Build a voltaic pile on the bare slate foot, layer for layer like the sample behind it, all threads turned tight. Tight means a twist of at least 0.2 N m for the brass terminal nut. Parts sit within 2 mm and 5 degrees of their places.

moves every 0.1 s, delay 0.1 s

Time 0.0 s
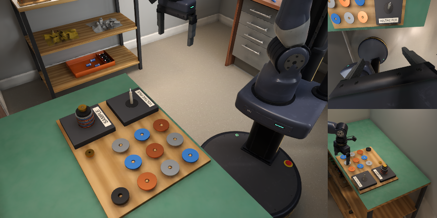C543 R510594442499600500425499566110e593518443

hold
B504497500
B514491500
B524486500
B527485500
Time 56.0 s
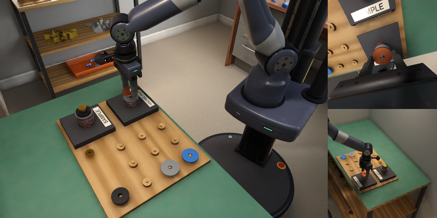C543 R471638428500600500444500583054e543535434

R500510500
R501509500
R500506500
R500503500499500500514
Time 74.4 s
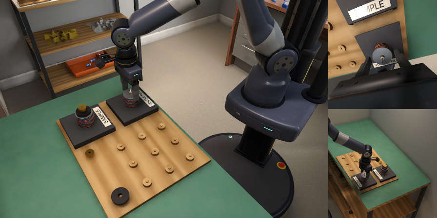C543 R471641428500600500443500582068e542536434

R501476482
R501484465
R501494454
R501502449
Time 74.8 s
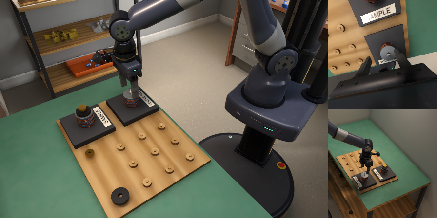C543 R472633420500600500443500582068e545533432

R501507449
R501509450
R501510451
R500509450499500500494
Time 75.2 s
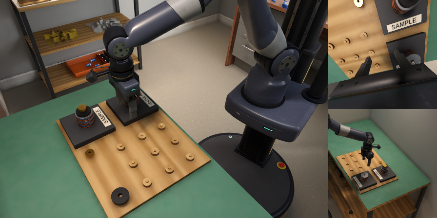C543 R472635398500600500443500582068e543537421

R500509450
R501510451
R501510450500500501500
R501509450
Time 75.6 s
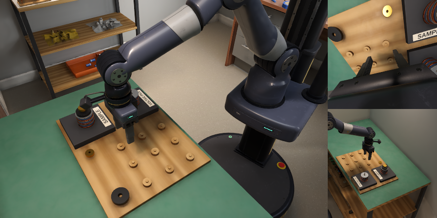C543 R472639375500600500443500582062e539544410

R501509451
R501510451
R501510451
R501508455
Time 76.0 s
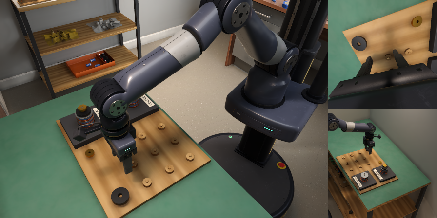C543 R472644353500600500443500582062e537554398

R501506464
R500504476
R500502489
R501500497
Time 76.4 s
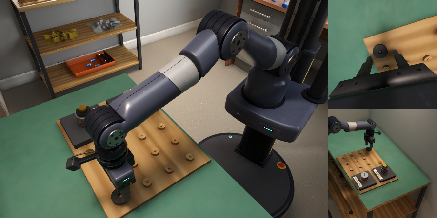C543 R472647337500600500443500582062e535565389

hold
R500499501
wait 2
R500499501
R499499502
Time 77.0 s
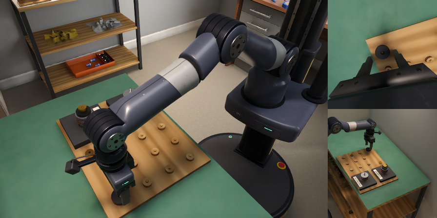C543 R472647336500600500443500582062e535566388

hold
hold
hold
R501508500
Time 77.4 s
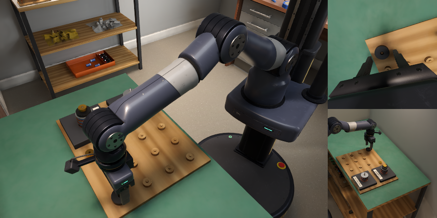C543 R472647336500600500443500582062e535566388

R501516500
R501516501
R500509501500501500500
R500503501
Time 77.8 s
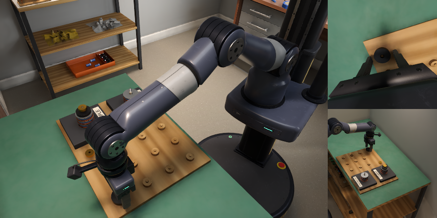C543 R472653336500600500443500582062e534568388

hold
R501499501500500500471
hold
hold
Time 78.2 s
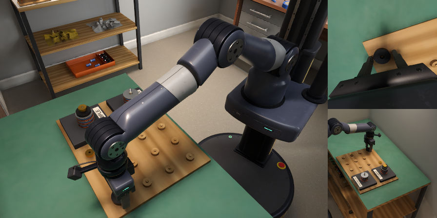C543 R472654336500600500444500583053e534568387

hold
hold
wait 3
R500487501
R500476504
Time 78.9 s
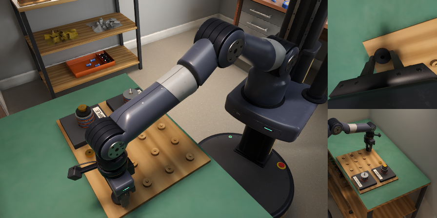C543 R472654336500600500444500583046e534568387

R500474519
R500479536
R500483547
R501488550
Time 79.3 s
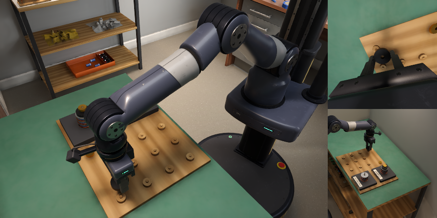C543 R471644344500600500444500583046e536559393

R501490551
R500490551
R500489552
R500490551
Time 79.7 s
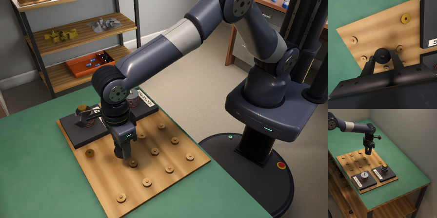C543 R471639366500600500444500583046e539547406

R500490551
R501490551
R501489552
R500490551
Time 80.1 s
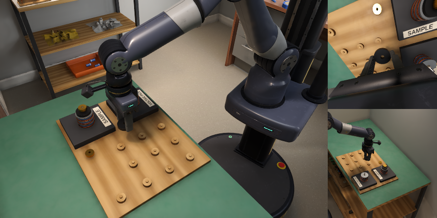C543 R471635388500600500444500583046e542539417

R500491551
R501492551
R501495550
R500498547500500500500
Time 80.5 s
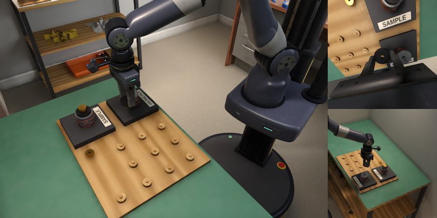C543 R471632411500600500444500583046e545534428

R500500536
R500500524
R501500513
hold
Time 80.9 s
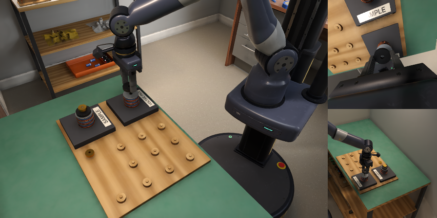C543 R471631427500600500444500583046e546533435

hold
hold
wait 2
R501500499
hold
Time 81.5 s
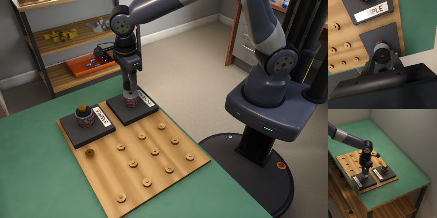C543 R471631428500600500444500583046e546533435

hold
hold
R500506500
R500512500
R500514500
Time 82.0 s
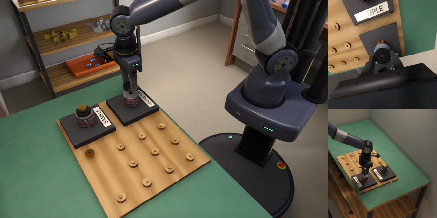C543 R471633428500600500444500583046e545533435

R500512500
R500509500
R501505500
R500503500
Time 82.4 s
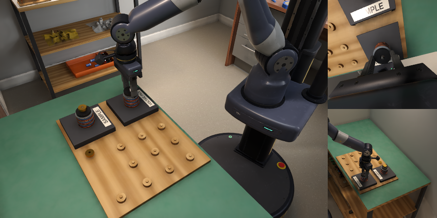C543 R471638428500600500444500583046e543535435

R500502500500500500516
hold
hold
hold
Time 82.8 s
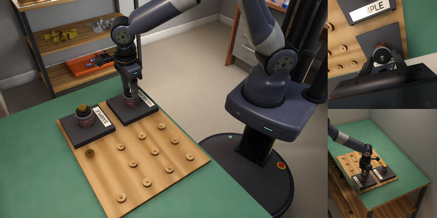C543 R471639428500600500444500583060e542535435

hold
hold
R500486499500492500500
R498476495500484500500
R490481479500481500500
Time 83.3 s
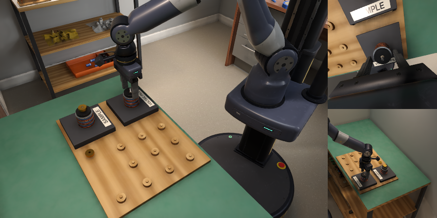C543 R471637427500600500440500580062e543534435

R482494462500481500500
R477504453500481500500
R476510453499482500482
R477515453499481500500
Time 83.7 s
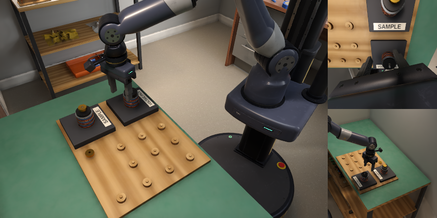C543 R464633414500600500420500560062e539538428

R478517455500481501500
R478518455500482501500
R478518455499482500500
R478518456499482500500
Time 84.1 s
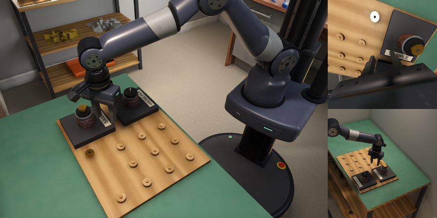C543 R454640393500600501406500535044e529551417

R480517459499482501500
R484513468500481501500
R489508478500482501500
R495503489499490501500
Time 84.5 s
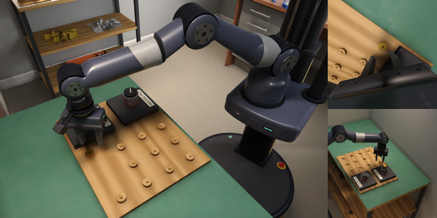C543 R445648376500600501400500507044e521569407

R499500496499497500500
hold
hold
hold
